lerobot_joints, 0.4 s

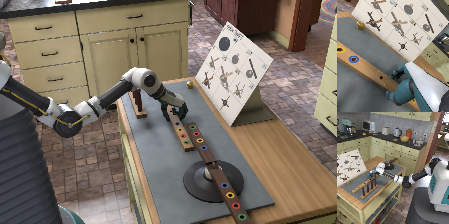R joints 34 11 77 -4 -74 22, 610 -358 28, 0 0 -100, 91 -42 0, 28, tips 15 25 124, 24 68 125, 7 68 125, -10 41 63, -21 39 57. Torso joints 317. Base. Camera -157 -1274 841, 52 65 -55, 76 -65 -3
{"j1.pos": 34.4, "j2.pos": 11.2, "j3.pos": 77.0, "j4.pos": -3.9, "j5.pos": -73.7, "j6.pos": 22.2, "grip.pos": 29, "thumb_x.pos": 14.9, "thumb_y.pos": 24.9, "thumb_z.pos": 124.1, "index_x.pos": 23.7, "index_y.pos": 68.0, "index_z.pos": 125.4, "middle_x.pos": 6.6, "middle_y.pos": 68.2, "middle_z.pos": 125.0, "ring_x.pos": -9.6, "ring_y.pos": 40.6, "ring_z.pos": 63.4, "little_x.pos": -21.0, "little_y.pos": 39.2, "little_z.pos": 56.7, "t1.pos": 316.9, "forward.pos": 0.0, "left.pos": 0.0, "turn_left.pos": 0.0}

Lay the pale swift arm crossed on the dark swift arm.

{"j1.pos": 33.1, "j2.pos": 13.3, "j3.pos": 82.2, "j4.pos": -0.3, "j5.pos": -76.8, "j6.pos": 25.9, "grip.pos": 14, "thumb_x.pos": 18.0, "thumb_y.pos": 56.2, "thumb_z.pos": 113.0, "index_x.pos": 21.5, "index_y.pos": 50.1, "index_z.pos": 120.3, "middle_x.pos": 5.3, "middle_y.pos": 52.1, "middle_z.pos": 119.1, "ring_x.pos": -9.6, "ring_y.pos": 40.6, "ring_z.pos": 58.7, "little_x.pos": -20.9, "little_y.pos": 40.0, "little_z.pos": 53.1, "t1.pos": 317.0, "forward.pos": 0.0, "left.pos": 0.0, "turn_left.pos": 0.0}
